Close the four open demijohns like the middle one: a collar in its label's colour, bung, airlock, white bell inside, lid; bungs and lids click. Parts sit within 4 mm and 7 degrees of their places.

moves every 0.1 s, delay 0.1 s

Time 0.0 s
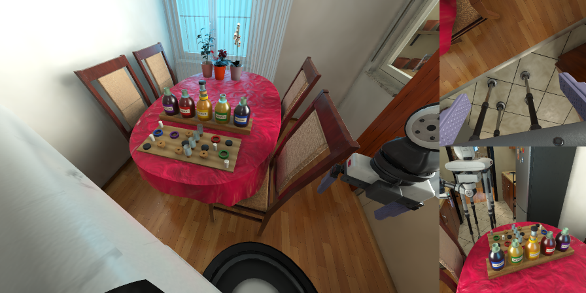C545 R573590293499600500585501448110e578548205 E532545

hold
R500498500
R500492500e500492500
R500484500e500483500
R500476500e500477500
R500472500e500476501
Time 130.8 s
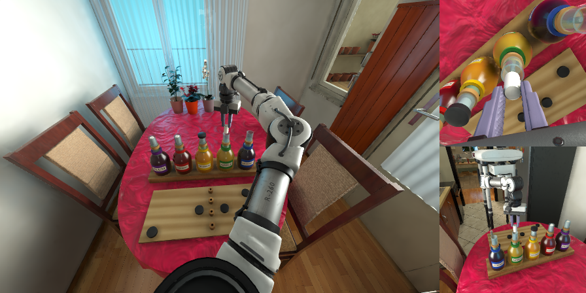C540 R504599407500600500594500465021e536554324 E489540

hold
hold
R501503500
R501507501
R500512501
R500514501
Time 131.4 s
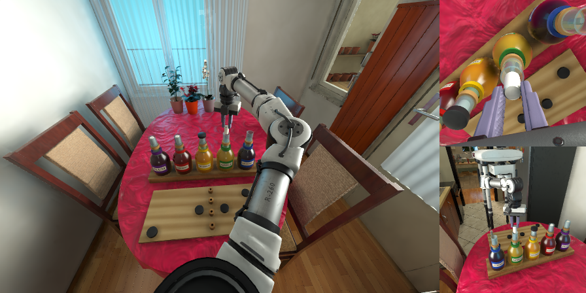C540 R504601408500600500594500465021e536555324 E489540

R500516500
R501517500
R500514500
R500510500e501501500
R500506500
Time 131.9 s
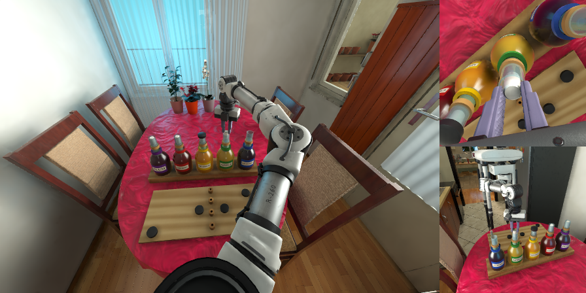C540 R504608408500600500594500465021e538559325 E489540

hold
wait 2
R499500500500500500510
hold
R500500500
hold
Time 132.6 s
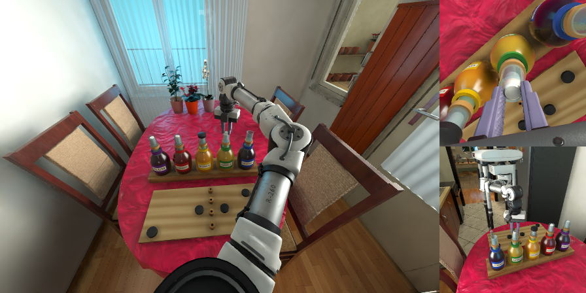C540 R504609408500600500594500465023e538558324 E489540

hold
hold
R502496496
R506489488
R511484476
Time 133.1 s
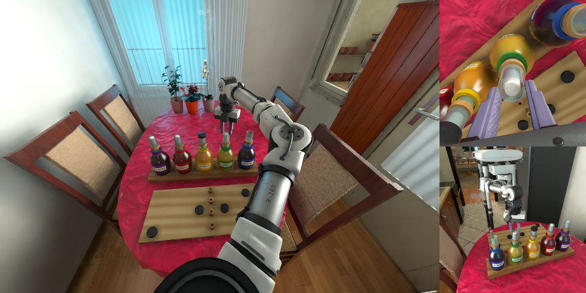C540 R504609407500600500594500465031e539558324 E489540

R518484463e533486471
R522493455500500500506e539489463
R522505451e540495460
R521516451e537501460
R520523453
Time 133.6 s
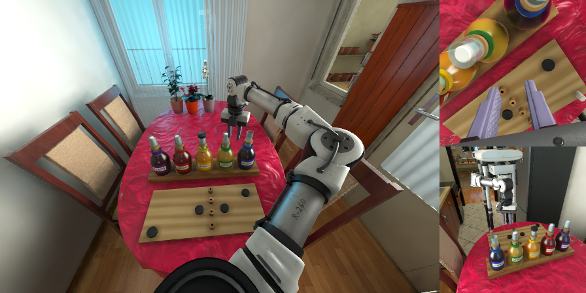C540 R513605388500600501594500465031e555553309 E489540

R519528455
R518531456e527512463
R518532457e524511462
R518533458499500499500e521511463
R517534459e519513463
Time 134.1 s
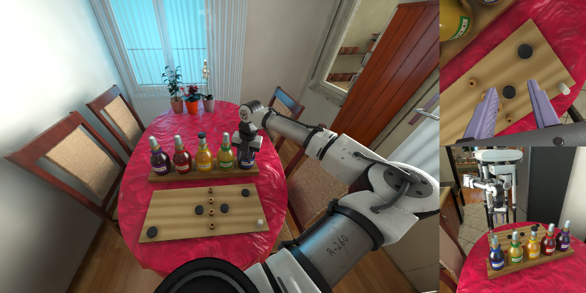C540 R523619364500600500594500465037e571558288 E489540

R516535460e517513462
R516535459e515513460
R517536460e513515460
R517536460e510516461
R516537461e508514461
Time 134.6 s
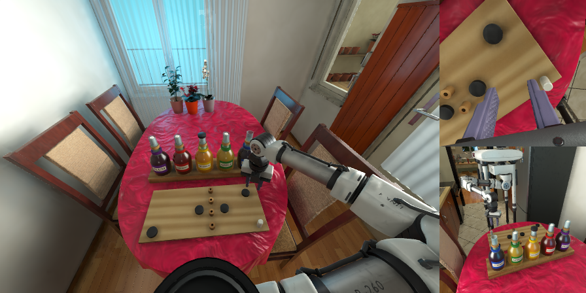C540 R531637343500600500594500465037e580565268 E489540

R515538462
R515539464
R512535470
R508529479
R504520489
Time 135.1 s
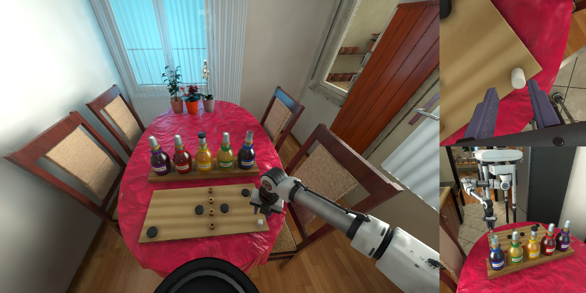C540 R539656324500600500594500465037e582574249 E489540

R502509496
R501502499
hold
hold
R499504501
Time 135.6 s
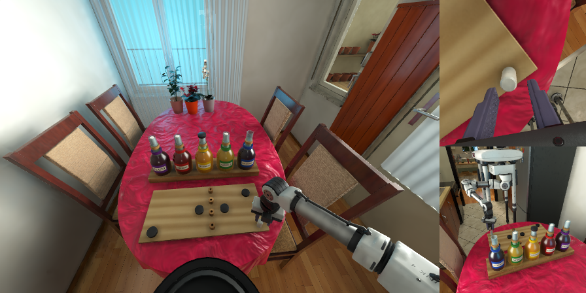C540 R540662321500600500594500465037e583577246 E489540

R497509503
R497512503
R499511501
R500506500e500500502
hold
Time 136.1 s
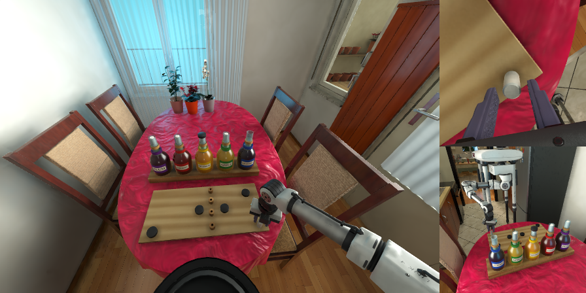C540 R539666321500600500594500465037e583579248 E489540

hold
R500500500500500500481
hold
hold
hold
hold
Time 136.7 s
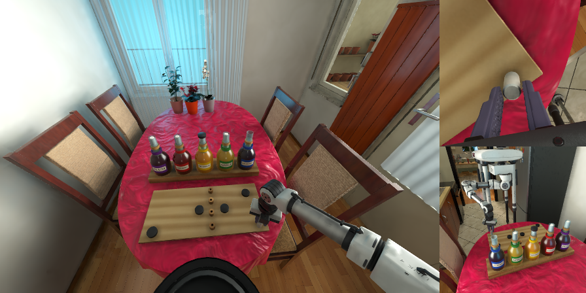C540 R539666322500600500594500465021e583579248 E489540

hold
R500498501500500500496
R499487505
R499474511
R498462522
R498456531
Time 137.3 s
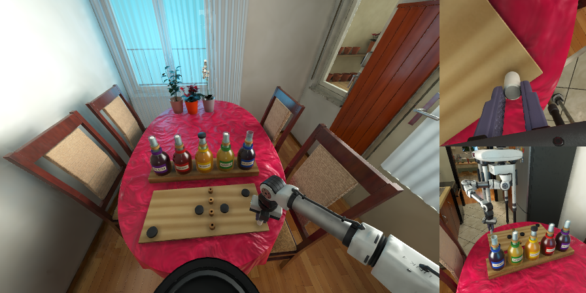C540 R539661324500600500594500465021e583577249 E489540

R497455536e496478530
R497456538e495477530
R497456539
R497456539
R498457539
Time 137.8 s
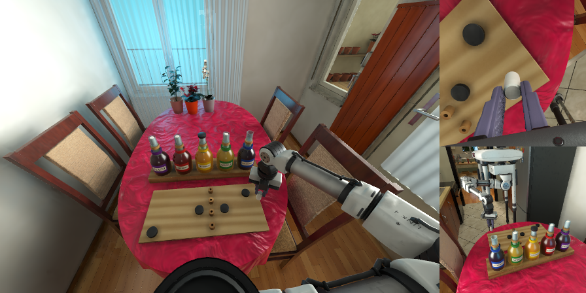C540 R538638342500600500594500465021e580566264 E489540

R498458540e488482532
R498459541e486482533
R497459541e484483533
R497460541e482485534
R497461542e479486536
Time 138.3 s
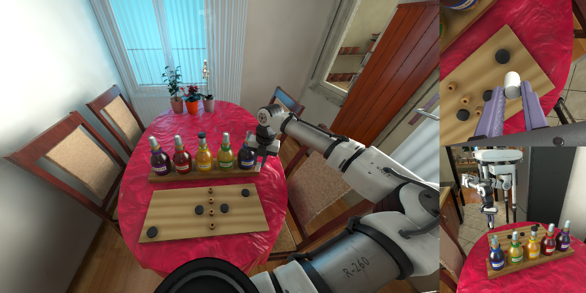C540 R537616363500600500594500465021e574557281 E489540

R498462544e477487535
R498465546e473488537
R497469548501500500500e469491541
R497476550e464495544
R498490551e462504544
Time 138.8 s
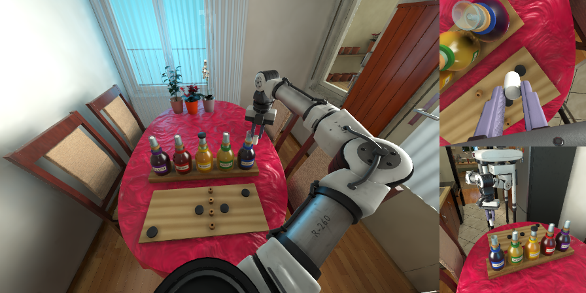C540 R536597387500600500594500465021e560551302 E489540

R499505549500500500500e460510542
R499515539
R500516527
R501511514
hold
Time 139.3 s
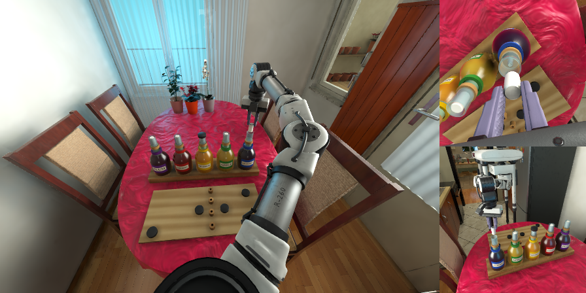C540 R535598409500600499594500465021e542555321 E489540

hold
hold
R500501500
hold
R500501500
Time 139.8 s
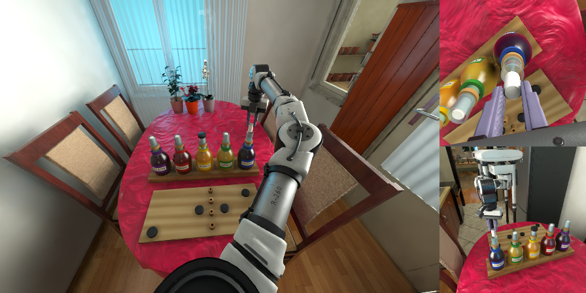C540 R535599410500600500594500465021e541556322 E489540

hold
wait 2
R500503501
R501507501
R501511501
R500514500
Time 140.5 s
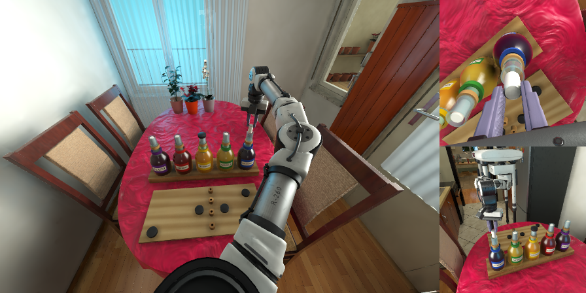C540 R535601410500600500594500465021e541557322 E489540

R500516500
R500517500
R500514500
R500510500
R500505500
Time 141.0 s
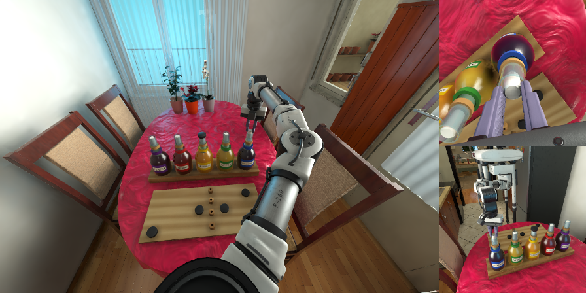C540 R535609410500600500594500465021e544561321 E489540

hold
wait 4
R500499500
hold
hold
hold
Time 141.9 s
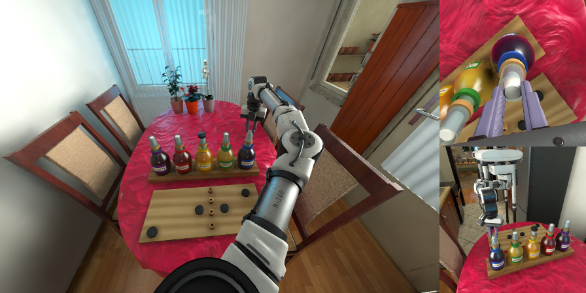C540 R535609410500600500594500465021e544561321 E489540

R500500500500500500510
hold
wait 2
R500496495
R500489487e512489487
R499484474e522484477
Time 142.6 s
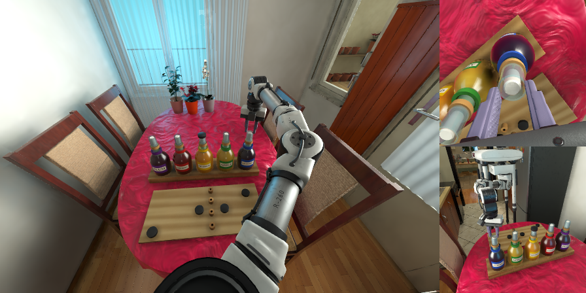C540 R535609410500600500594500465031e545561321 E489540

R498485462e530484467
R498497456500500500527
R498514455
R497531459
R496542465e524512473
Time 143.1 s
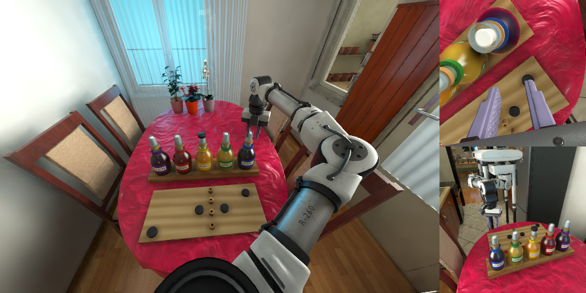C540 R534606391500600500594500465035e560556305 E489540

R496548470
R496550474
R497552476500500500500
R497552478e511521488
R497553479e509519489
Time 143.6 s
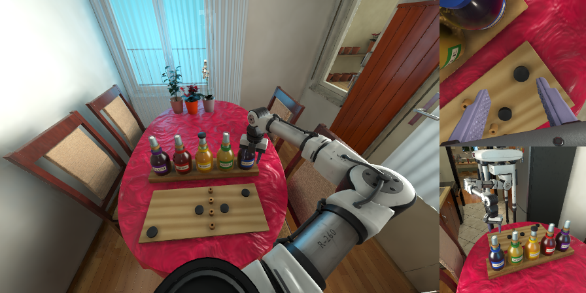C540 R532630375500600500594500465058e570565294 E489540

R497552480
R497553481
R497552482e504525495
R498547485e503521496
R499536490
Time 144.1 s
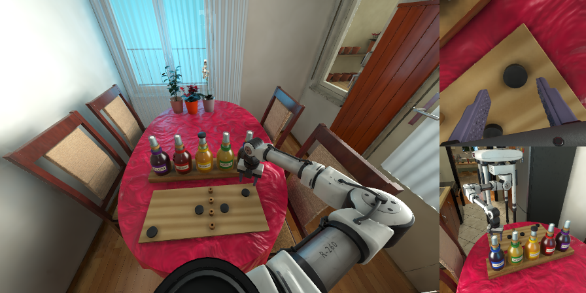C540 R530658364500600500594500465058e574577289 E489540

R499523494
hold
R500502500
hold
hold
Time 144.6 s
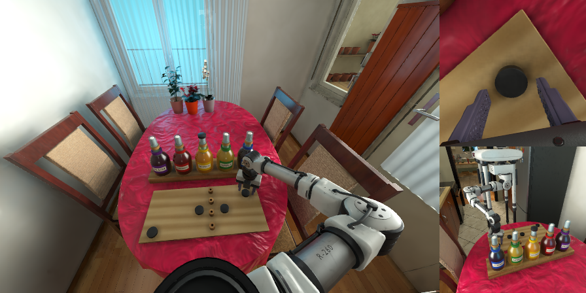C540 R529669362500600500594500465058e574583288 E489540

R500506501
R500513501500501499500
R500515501
R500512501500500500500
R500507500
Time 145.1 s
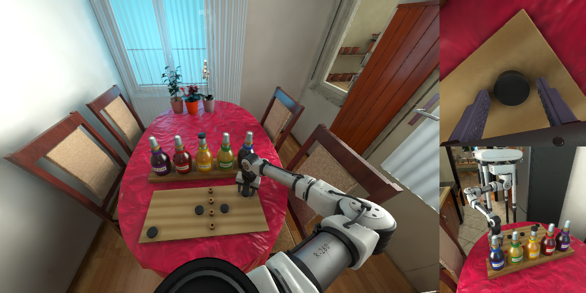C540 R529674362500600500594500465058e574586289 E489540

hold
hold
R500500500500500500462
hold
hold
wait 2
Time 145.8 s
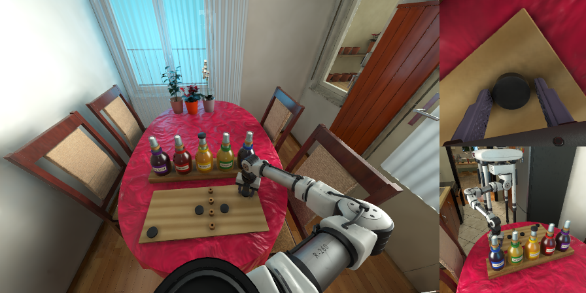C540 R529675362500600500594500465046e574587289 E489540

hold
R500497500
R499487500
R500474501e502483498
R500461502
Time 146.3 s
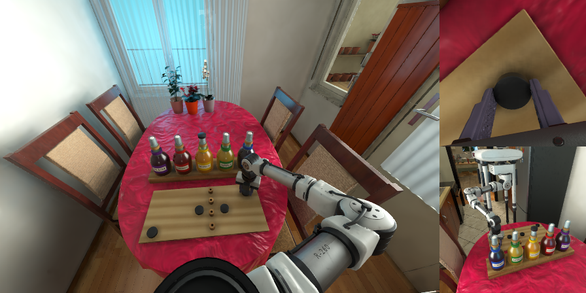C540 R529670362500600500594500465042e574584288 E489540

R500451503
R500447505e500473498
R501448508e498471500
R502449511e496474503
R502450514e494476505
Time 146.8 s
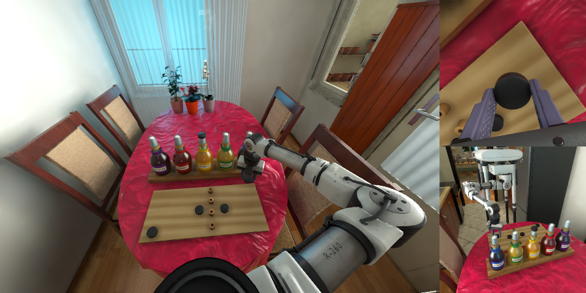C540 R530646365500600500594500465042e574572288 E489540

R503451519e491477510
R503453523e489481514
R504456528e486482518
R505459532
R505462536
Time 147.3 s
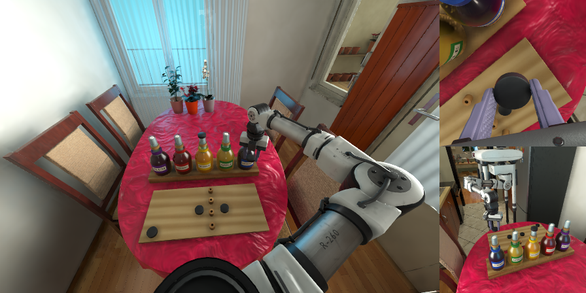C540 R532621377500600500594500465042e569561293 E489540

R504464539
R504469542
R504474544e468493534
R503484545500500500500e464497535
R503493543e462503536
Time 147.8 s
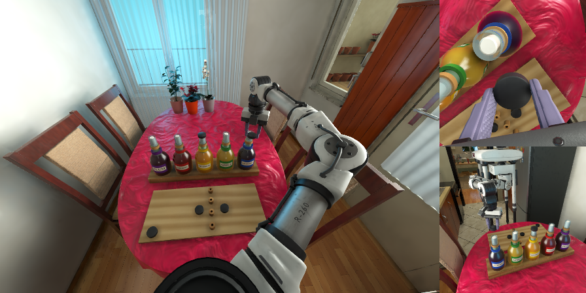C540 R534604398500600499594500465042e556556309 E489540

R502505532e471507526
R502512519
R502510508
hold
hold
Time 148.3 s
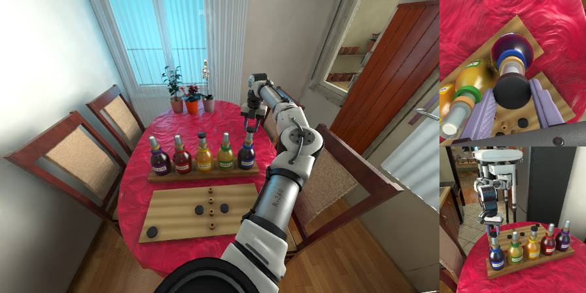C540 R535607410500600500594500465042e543559321 E489540

hold
R499504500
R499507499
R500508499
R500507500
R500508501
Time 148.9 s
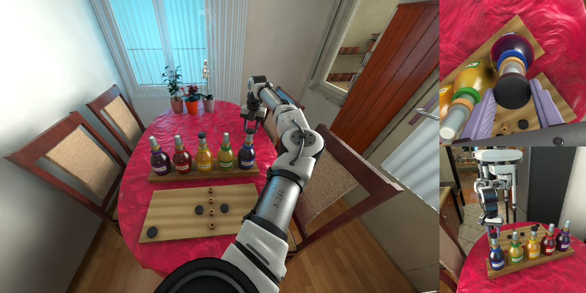C540 R535609410500600500594500465042e544560321 E489540

R500511500
R500514500
R500516500
R500518501
R500521501
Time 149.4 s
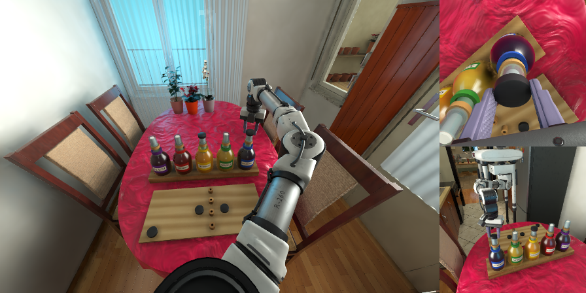C540 R535611410500600501594500465042e545562321 E489540

R500521501
hold
hold
R501514501
R501507501
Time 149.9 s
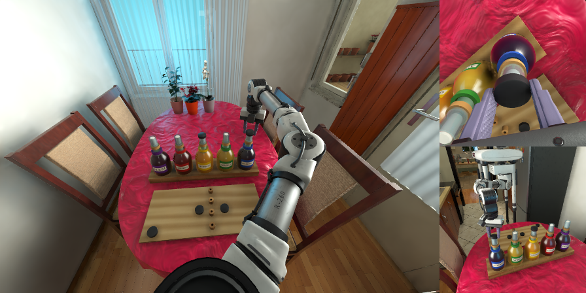C540 R535611411500600501594500465042e545562322 E489540

R500500501
R500493500
R500488500
R500486499e497489499
R500491500e497491499
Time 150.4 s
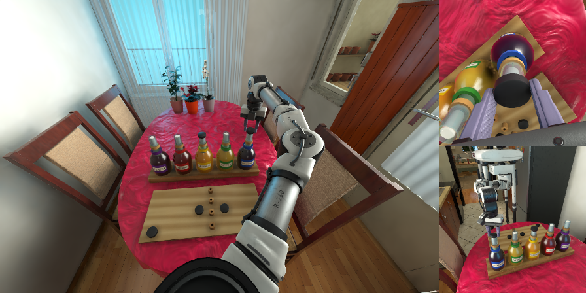C540 R535608410500600500594500465042e544561321 E489540

Re499497499
R500500500
hold
R500500500499500501500
R500502500495500503500
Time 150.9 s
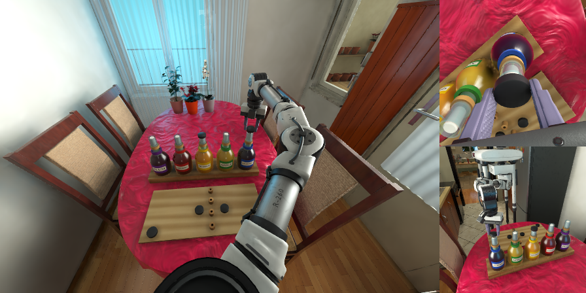C540 R535606410500600500594500465042e543559321 E489540

R499504500490500504500
R499504500488500504500
R499503500490500503500
R500502499491500503500
R499503497493500502500e449510521
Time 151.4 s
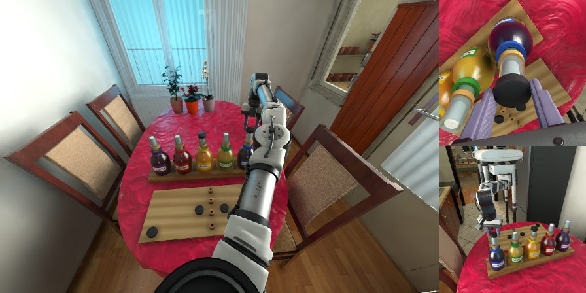C540 R535607410494598484594500465042e530562330 E489540

R497505498
R500507499499500500500
R502507500
R501508501
R500510501
